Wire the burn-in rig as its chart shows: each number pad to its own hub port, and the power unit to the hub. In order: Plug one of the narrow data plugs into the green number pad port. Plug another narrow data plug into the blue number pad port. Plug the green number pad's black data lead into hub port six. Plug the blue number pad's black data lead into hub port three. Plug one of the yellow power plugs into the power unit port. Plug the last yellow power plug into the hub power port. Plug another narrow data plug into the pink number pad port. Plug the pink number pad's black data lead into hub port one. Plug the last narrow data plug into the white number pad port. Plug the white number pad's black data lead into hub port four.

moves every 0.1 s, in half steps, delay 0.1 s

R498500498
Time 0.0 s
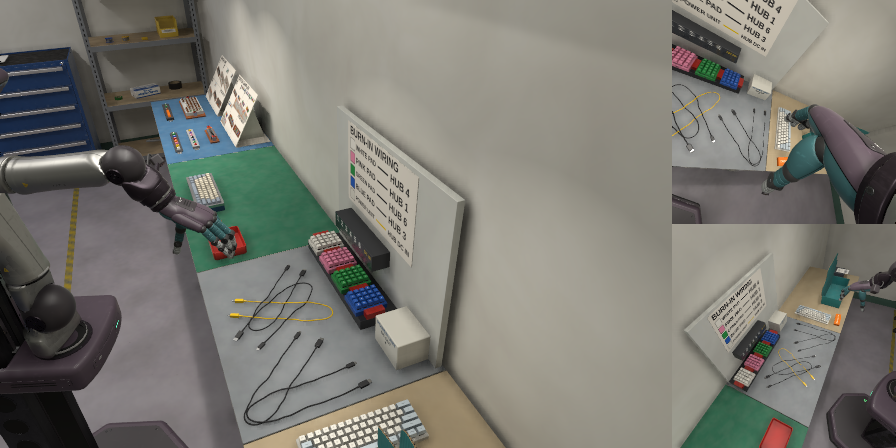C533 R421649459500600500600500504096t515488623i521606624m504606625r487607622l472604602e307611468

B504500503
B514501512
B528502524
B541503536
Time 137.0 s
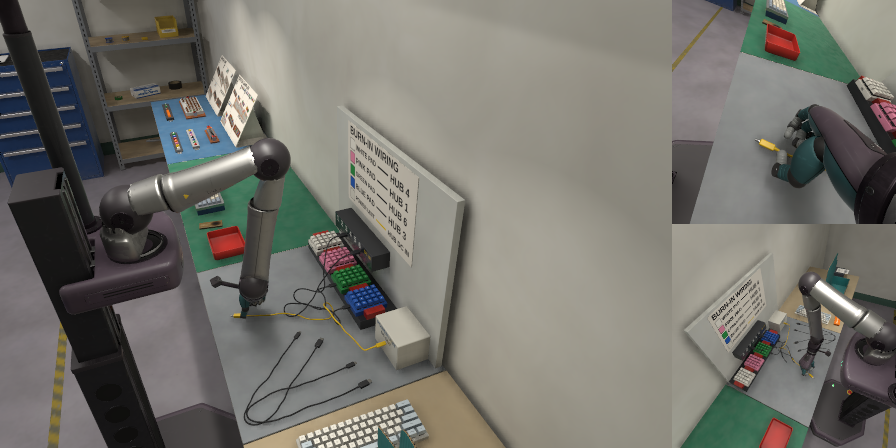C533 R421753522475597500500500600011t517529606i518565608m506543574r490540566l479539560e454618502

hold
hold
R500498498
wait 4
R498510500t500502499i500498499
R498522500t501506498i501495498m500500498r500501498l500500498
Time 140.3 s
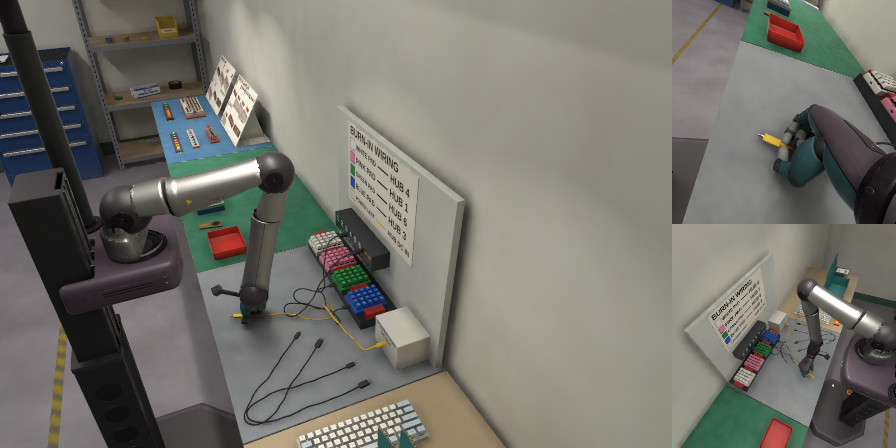C533 R420760522476597500500500600000t518534605i519552607m506543574r490540566l479539560e456626502

Rt501510495i502490495m500500497r500500497l501501497
Rt500506497i501493497m500500497
Rt500507497m500500497r500500497l500500498
Rm500500497r499500497l500500498
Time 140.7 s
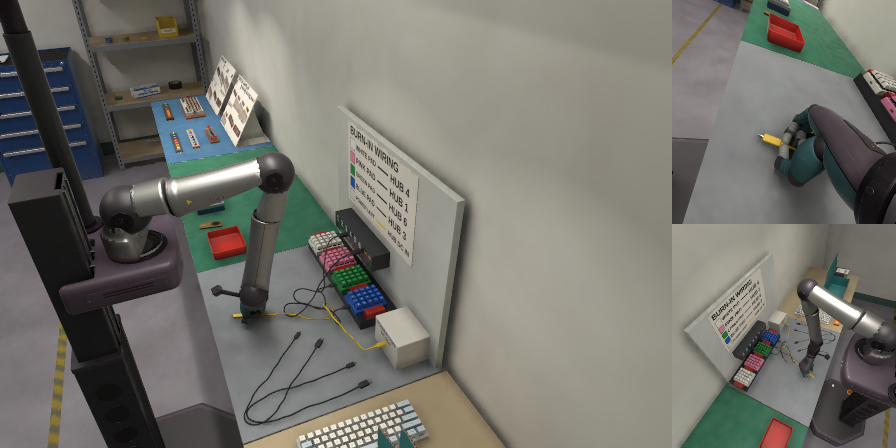C533 R420760522476597500500500600000t518537605i519552607m507543569r491540561l479540556e456626502

Ri502492496m500500497l500500498
Rt501510495i502490494m500500497r500501497l500501498
Rt501509496i502491495m500500497l500501498
Rt501512494i502490493r500501498
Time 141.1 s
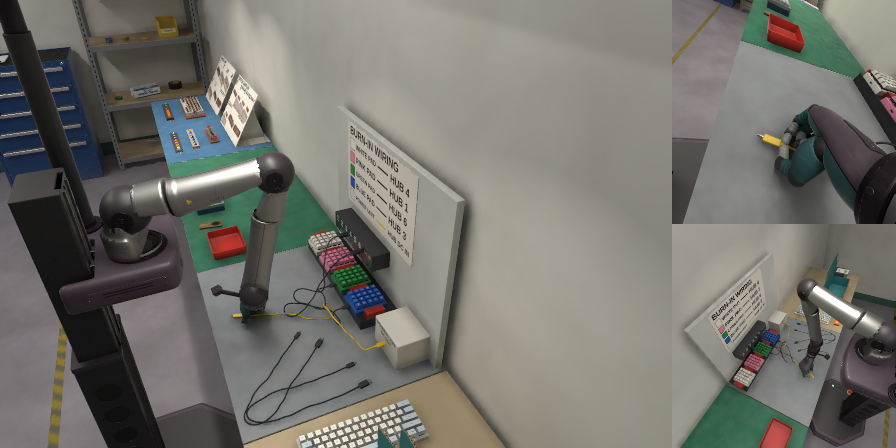C533 R420760522476597500500500600000t518537605i519552607m507543566r490540558l479540553e456626502

Rt501509496i502492495m500501498r499501499l500501498
R498498498t501511494i502490493
R498488498t501508496i502492496m500501499r500501499l500501499
R498476498m500501499r500502499
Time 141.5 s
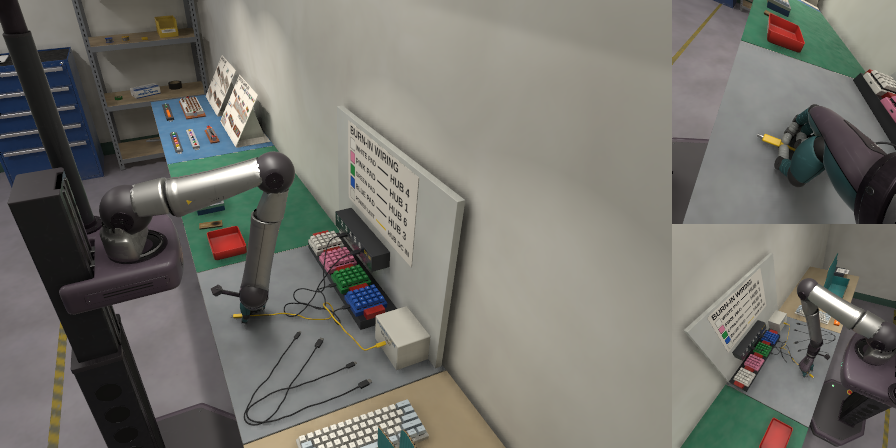C533 R420760522476597500500500600000t518537605i519552607m507544563r490542557l478541551e456626502

R498462500
R498454500t501509496
R498456500
R498462498
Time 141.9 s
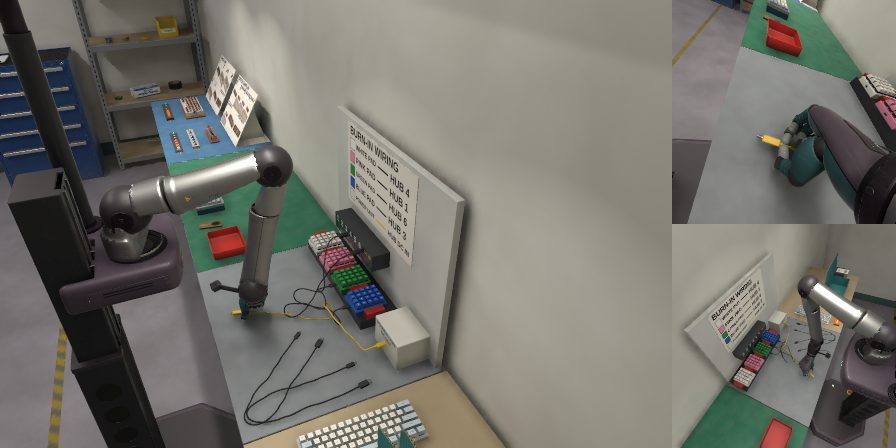C533 R420756522476597500501500600000t518537606i519552608m507545562r490543556l478542551e454621502

R498476498
hold
hold
hold
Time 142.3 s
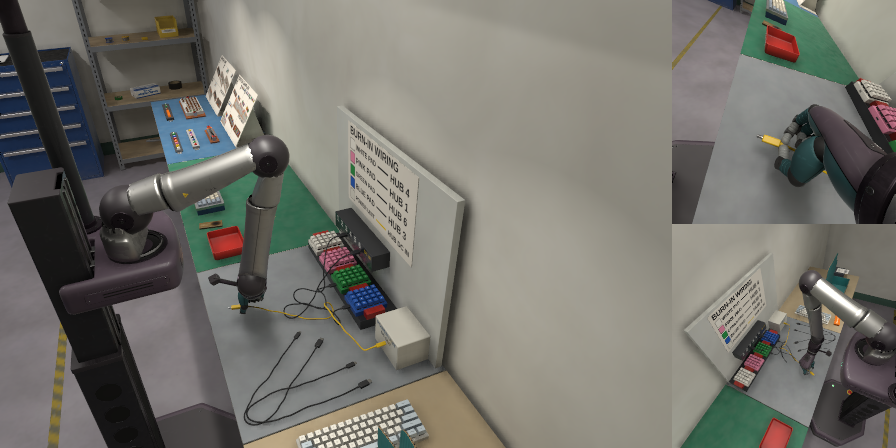C533 R420751522476597500500500600000t518537606i519552608m507545562r490543556l478542551e453616502

R502484498500504500500
R504468499500508500500
R508452499500520500500
R514446498500532500500
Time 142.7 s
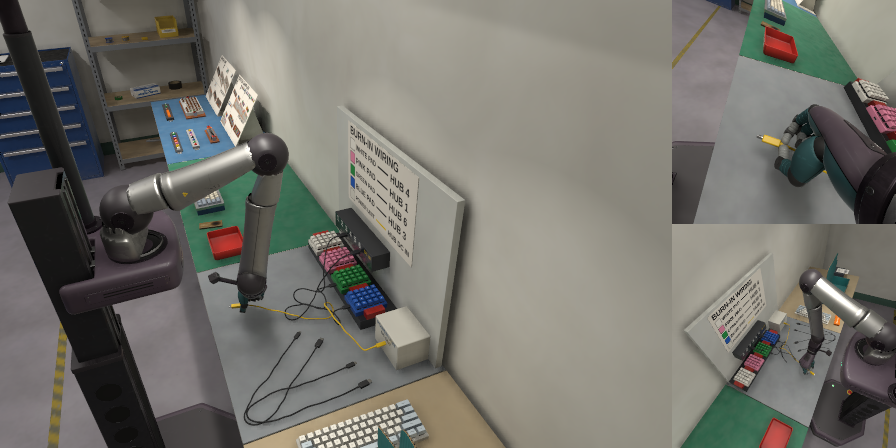C533 R420749522476597500502500600000t518537606i519552608m507545562r490543556l478542551e452614501

R520442497500548502500
R528442498500558502500
R536442497500564502500
R542446498500568500500
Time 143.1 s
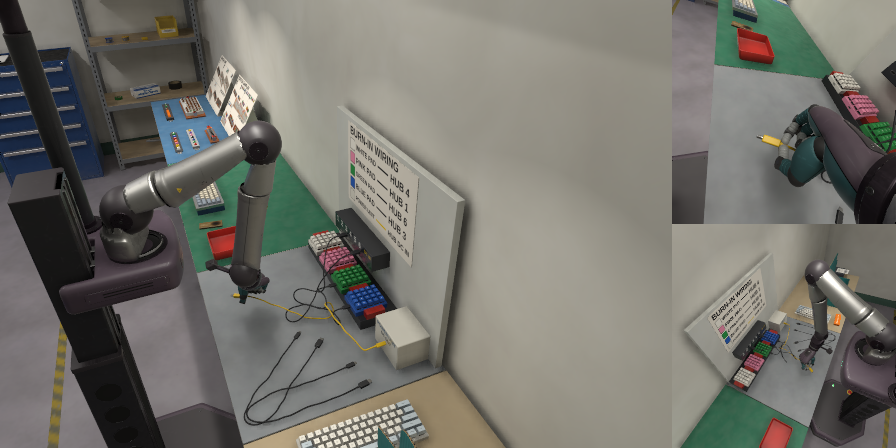C533 R424739522476597506525500597000t518537606i519552608m507545562r490543556l478542551e449605496

R544450498500570500500
R546456498500572500500
R546462498500572502500t501511494i502490493e476464505
R548466498500572502500t502513493i503488492
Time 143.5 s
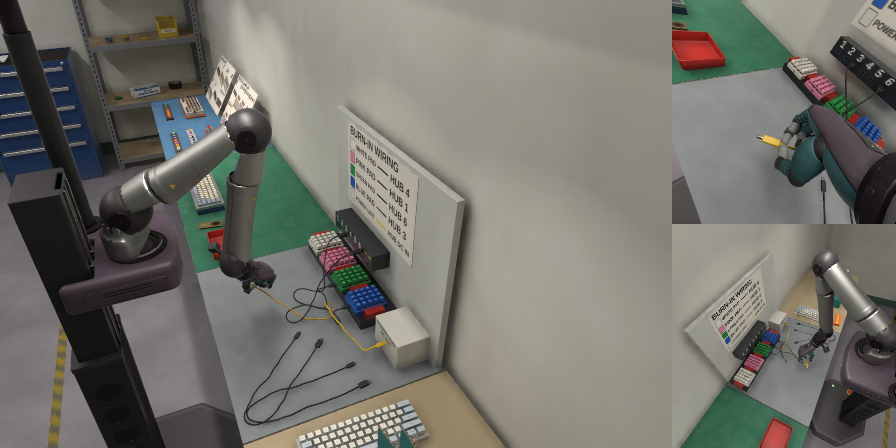C533 R430732523479597514557501582000t518537606i519552608m507545562r490543556l478542551e445596492

R548468500500572500500t501512494i502489493
R546470500500572500500t501510495i502490494
R546472500500572500500t501511494
R546476500500572500500t502513493i503488492
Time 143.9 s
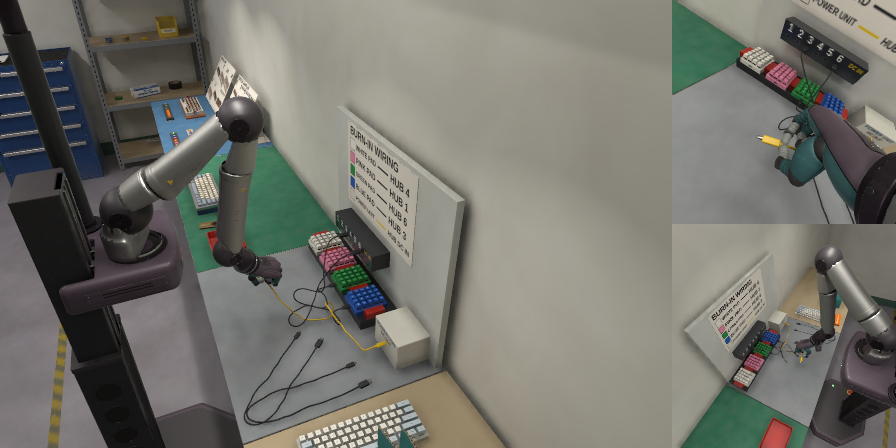C533 R440726523487597522588501548000t518537606i519552608m507545562r490543556l478542551e441591495

R548476500500572500500t502515492i503486491
R546478500500572500500t502516490i503485489
R548480500500572500500t503518489i504483488
R548482500500572500500t503519488i504483487
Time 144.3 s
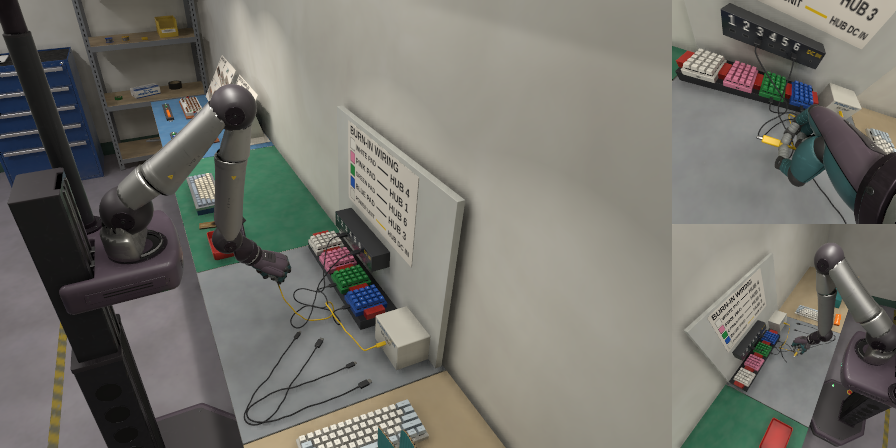C533 R448722523496596526600502508000t518538606i519551608m507545562r490543556l478542551e437586502

R549484502500572500500
R549484502500574500500i504483487
R551486503500574500500
R551486503500574500500
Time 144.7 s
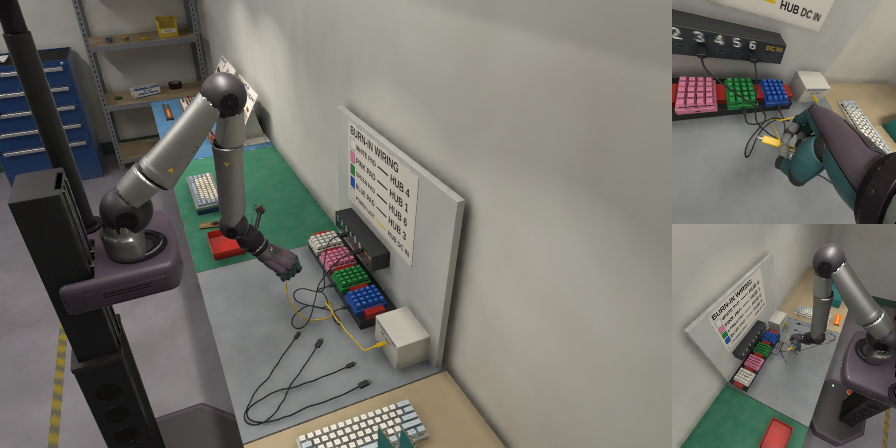C533 R457719523507596526594502467000t518538606i519551608m507545562r490543556l478542551e430582512

R553488505500572500500
R555488505500572500500
R557492507502572500500e489510536
R560494508502572500500e508518517
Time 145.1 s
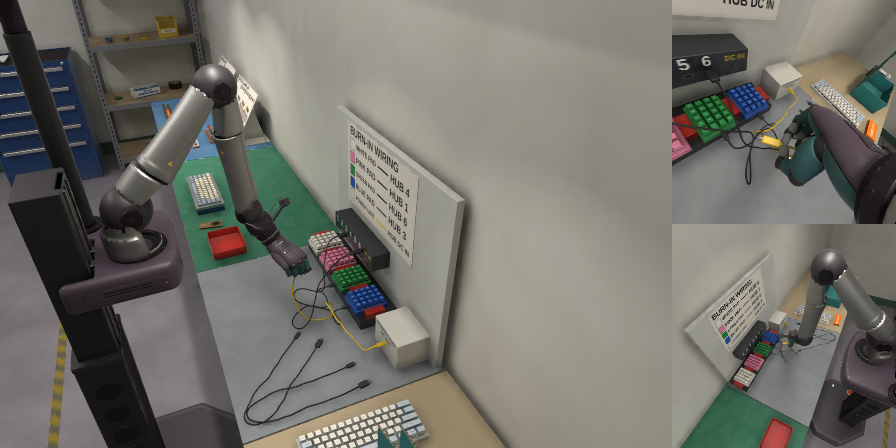C533 R466717524517596521573502431000t517538606i519551608m507545562r490543556l478542551e424581522

R564496508502572500500e528526500
R564498508500572500500
R564502508500568500500
R562506510500562500500
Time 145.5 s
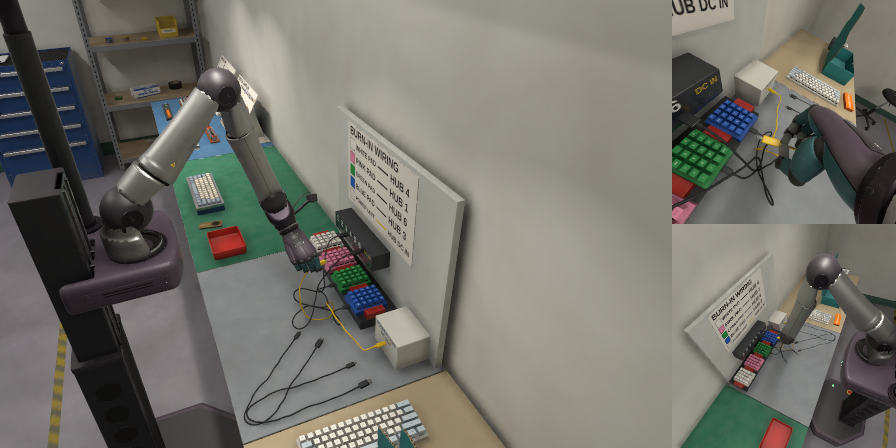C533 R477716525525596513539503408000t517538606i519551608m507545562r490543556l478542551e426584524

R560508510500552500500
R554512511502538502500
R545512508502522500500
R535512507502510500500t503517490i504484489
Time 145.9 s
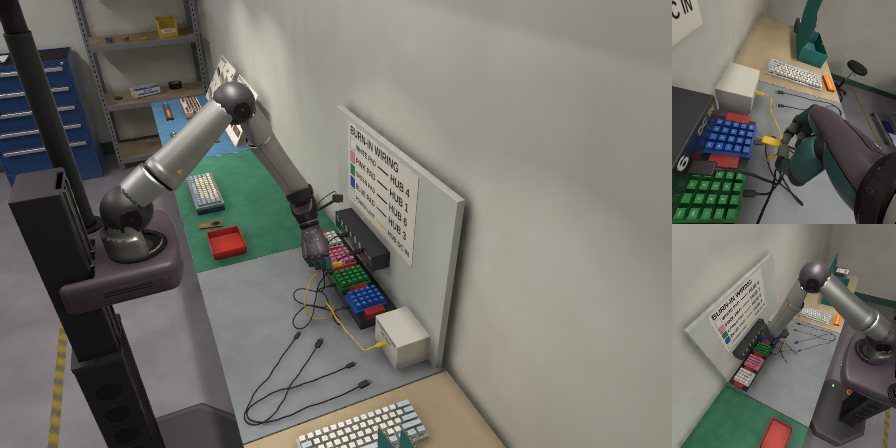C533 R487717527528596505511502401000t517538606i519551608m507545562r490543556l478542551e434592523

R523506503t502513493i503487492
Rt501509496i502491495r500500499
hold
hold
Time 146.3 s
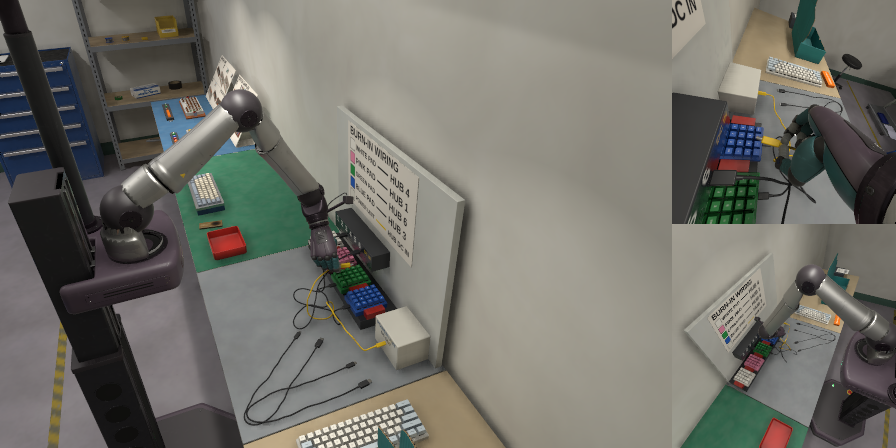C533 R493719528528596504504503400000t517538606i519551608m507545562r490543556l478542551e437596523

hold
hold
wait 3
R508500501
R519500504502498498500
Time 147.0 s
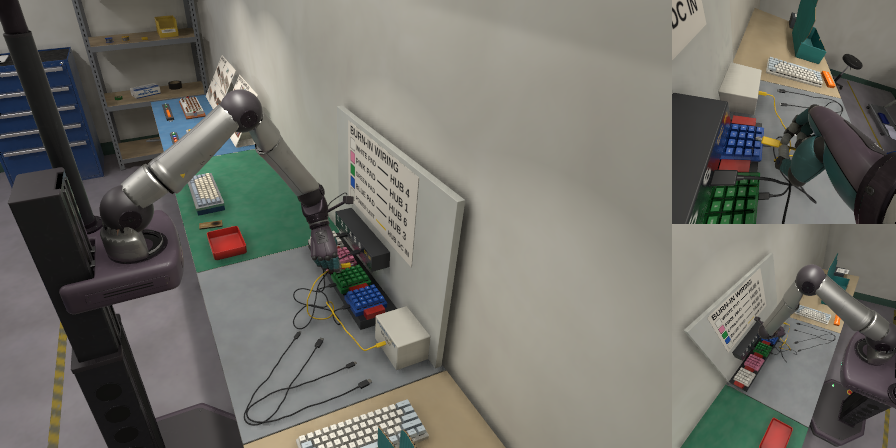C533 R493719528528596504504503400000t517538607i519551608m507545562r490543555l478542550e437596523

R531500506502494498500
R537498507503492496500
R537498507
R533500506
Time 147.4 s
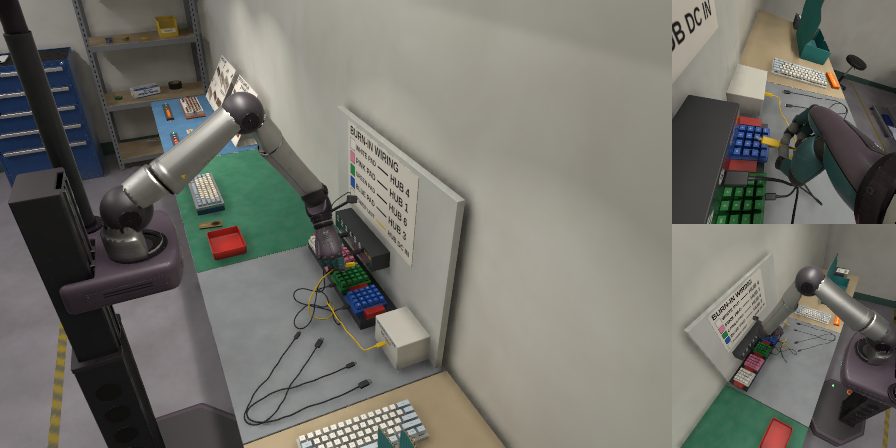C533 R496719529529596505506504400000t517538607i519551608m507545562r490543555l478542550e438597522

R525500505502498498500
R516500502
R508498501
hold
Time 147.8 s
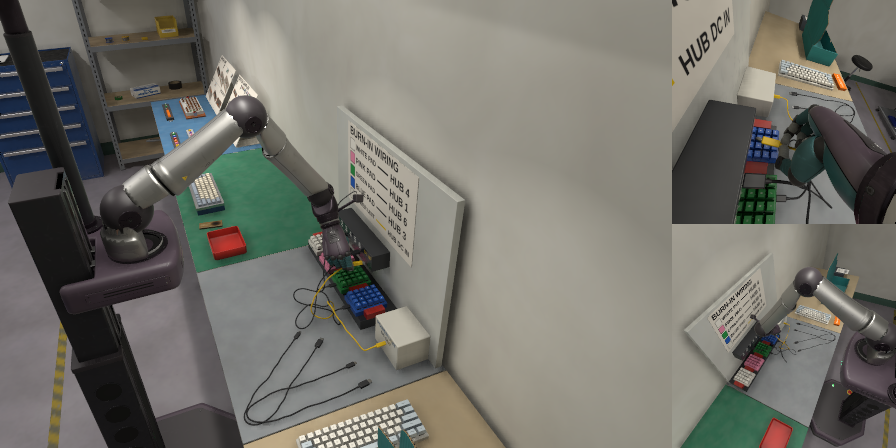C533 R502719530530595507508505400000t517538607i519551608m507545562r490543555l478542550e439599522

hold
hold
hold
R499496496500492502500
R501496492501484504500
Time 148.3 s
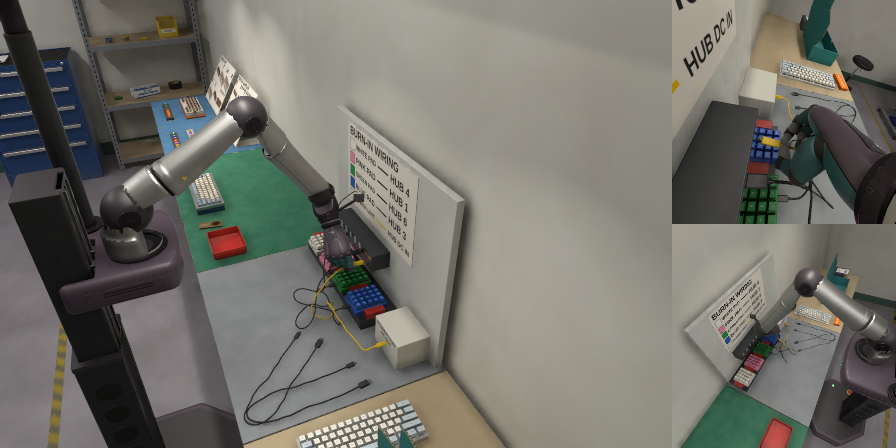C533 R503719531530595507508505400000t517538607i519551608m507545562r490543555l478542550e439600522

R503496490499478504500
R505498489500478502500
R505498493500484502500
R505498495
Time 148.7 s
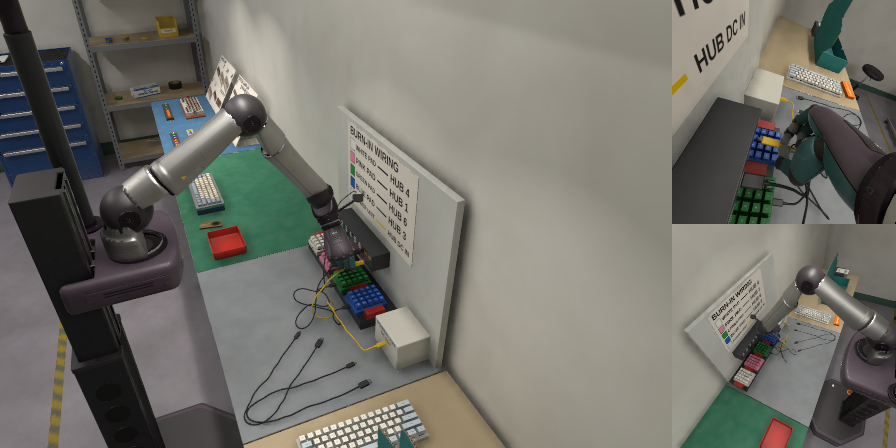C533 R503719530527596510520505402000t517538607i519551608m507545562r490543555l478542550e439598520

R506498499
R508498501
R508500503
R508498503
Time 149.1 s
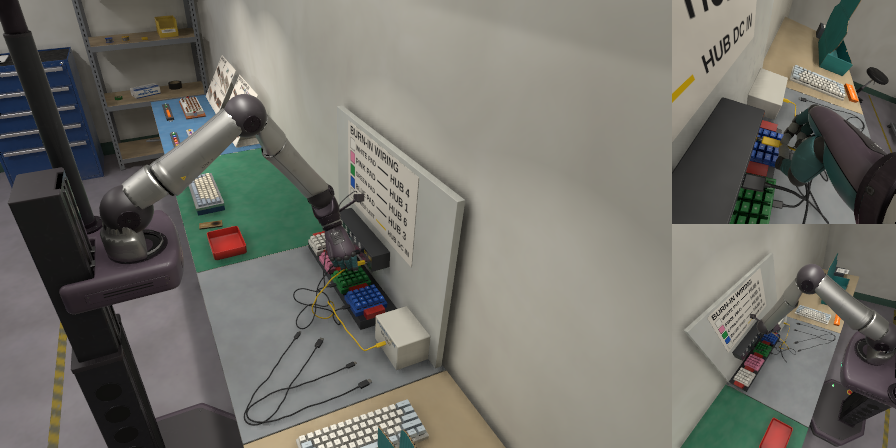C533 R504719530527596511522505403000t517538607i519551608m507545562r490543555l478542550e439598519

Rt502512493i502489492r500500501
R506498501t502514492i503487491
Rt503515491i503485489
Rt503517490i503484488
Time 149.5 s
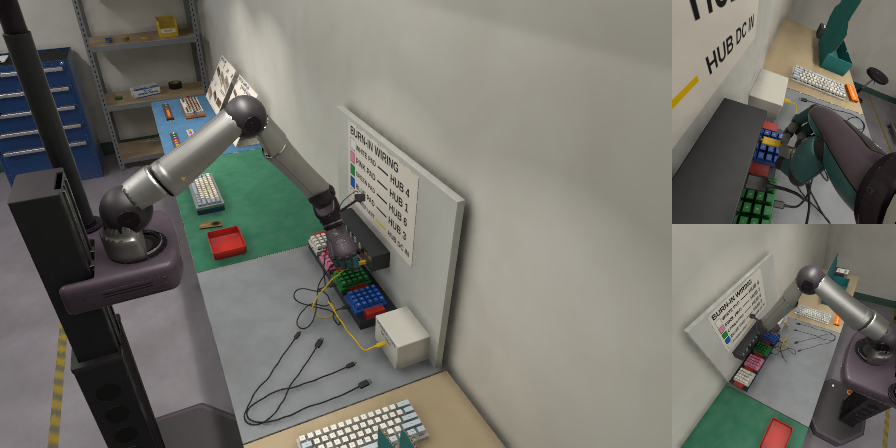C533 R505719530526596511522505403000t517538606i520551608m507545562r490543556l478542551e440598519

Rt503519488i504483486
Ri504482486
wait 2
R508498503
R513498504
R517498506
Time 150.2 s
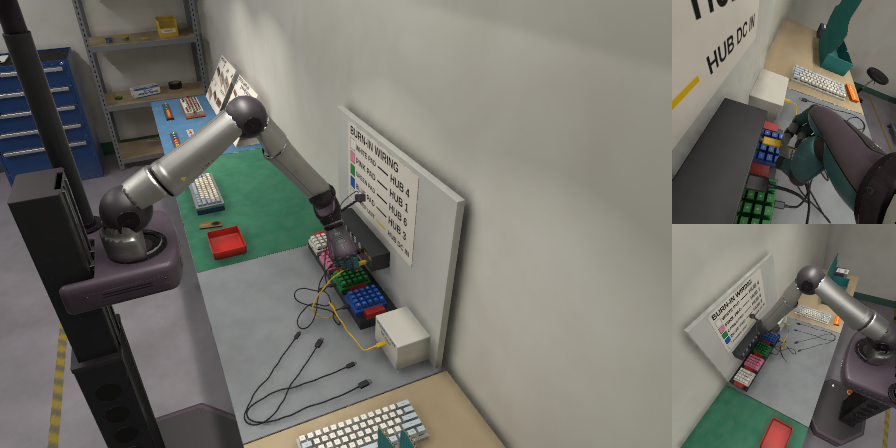C533 R505719530526596511522505403000t516538606i519551608m507545562r490543556l478542551e440599519

R519496508
R517496508
hold
R508496503
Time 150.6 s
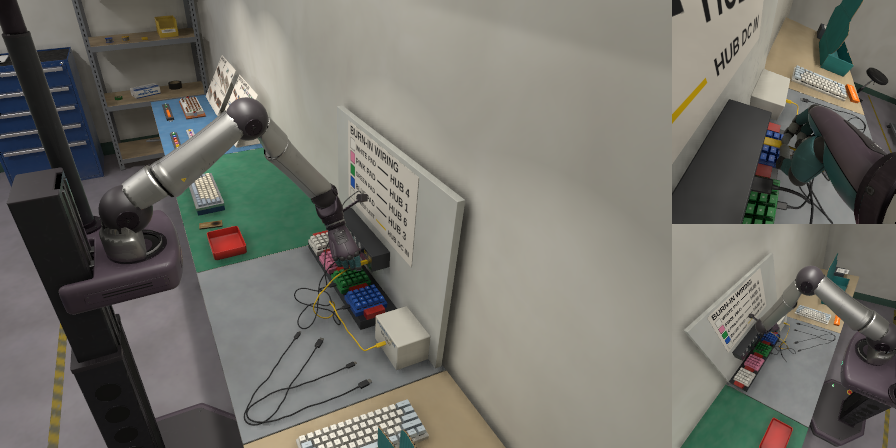C533 R506719530526596511522505403000t516538606i519552608m507545562r490543556l478542551e441600519

R504496501e495498507
R500496500
R496496499
hold
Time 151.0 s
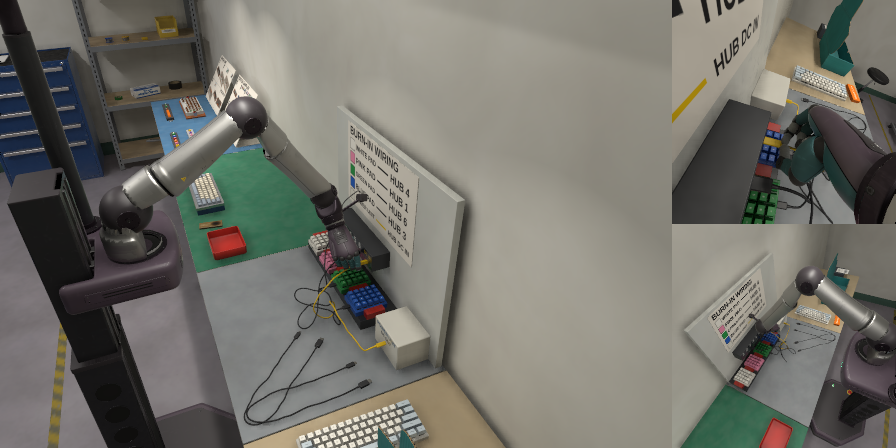C533 R506719531527596511522505403000t516538606i519551608m507545562r490543556l478542551e440599520

hold
hold
hold
Rt503513492i503489491m500500502r500499502l500499501
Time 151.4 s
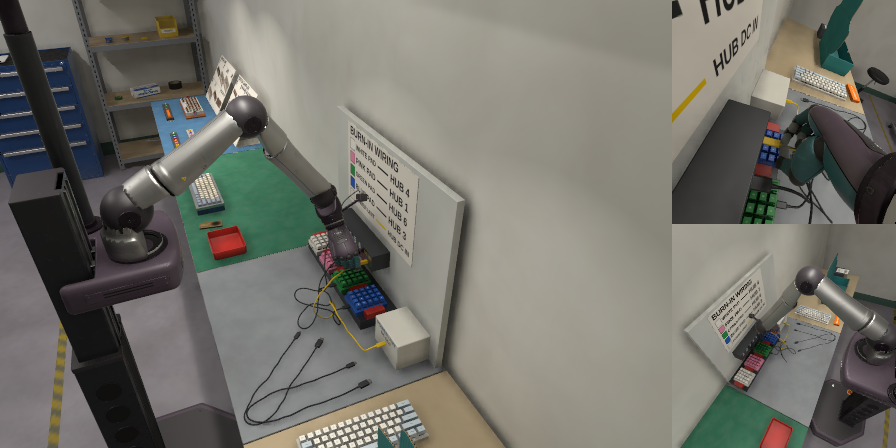C533 R506719531527596511522505403000t516538606i519551608m507545562r490543556l478542551e440599520

Rt502501497i500503497m500498507r500496504l501498505
Rt501492501i498512499m500499507r500498508l500499506
Rt501490501i498514500m499499509r500499507l501498507
Rt501489502r500500505
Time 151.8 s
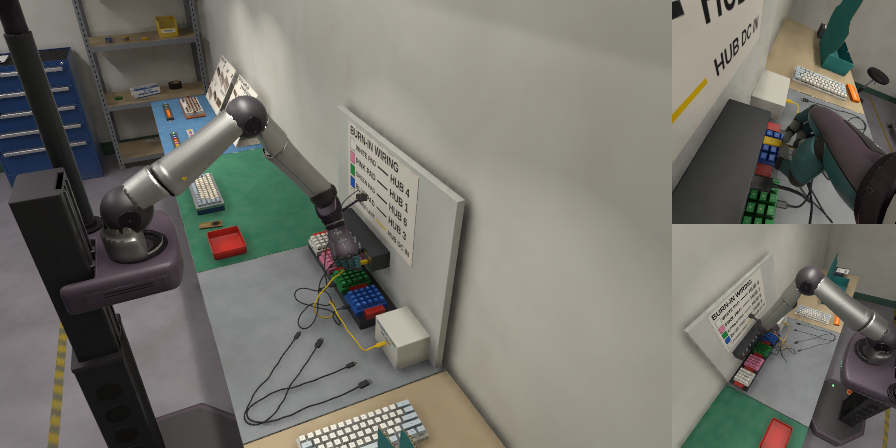C533 R506719531527596511522505403001t517535606i518558607m507544569r490540562l478540556e440599520

Rt500494501i499504501m500499504
Rt500499500m500500502r500500501l500500501
R498498498i500499500r500500501
R496484497
R491470495
